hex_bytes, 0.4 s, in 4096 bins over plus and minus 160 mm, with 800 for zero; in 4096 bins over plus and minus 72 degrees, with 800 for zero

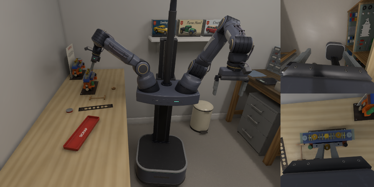R -416 506 1421, -37 93 -4, -12 0 99, 19. L 417 376 721, 0 100 0, -100 0 7, 110. Base. Camera 697, 0 47 88, 100 -1 0

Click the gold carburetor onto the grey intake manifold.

7A27F68FE800800800E53800800800800800800000800800800
